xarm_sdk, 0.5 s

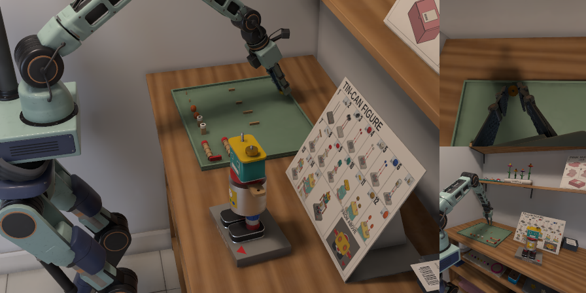R 712 204 57, 43 14 -89, 32 -95 0, 24. Base. Camera 222 -1551 1012, 14 83 -54, 98 -18 -4
arm.set_servo_cartesian([712.4, 204.2, 57.4, -180.0, -27.1, 18.5])
arm.set_gripper_position(150)
base.move(0.0, 0.0, 0.0)

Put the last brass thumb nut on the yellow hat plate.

arm.set_servo_cartesian([674.6, 117.0, 131.3, -180.2, -27.1, 16.9])
arm.set_gripper_position(0)
base.move(-0.1, 0.1, 0.0)
